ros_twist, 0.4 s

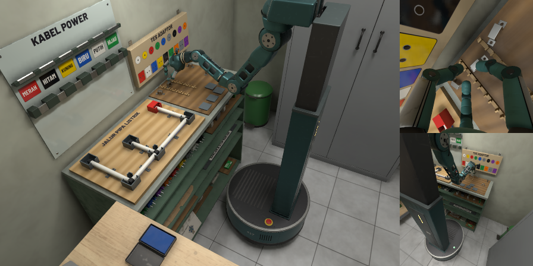R 687 -29 937, 57 10 -81, -80 -15 -58, 30, tips 0 -15 154, 24 14 152, -24 14 153. Base. Camera -241 1107 1823, 40 -61 -68, -86 -50 -6

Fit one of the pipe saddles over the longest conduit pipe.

twist: {linear: {x: 0.007, y: -0.001, z: -0.006}, angular: {x: 0.00, y: 0.00, z: 0.00}}
gripper: {position: 0.027}
thumb: {thumb_x: 0.000, thumb_y: 0.004, thumb_z: -0.001}
index: {index_x: 0.000, index_y: 0.000, index_z: 0.000}
middle: {middle_x: 0.000, middle_y: 0.000, middle_z: 0.000}
cmd_vel: {linear: {x: 0.000, y: 0.000}, angular: {z: 0.000}}
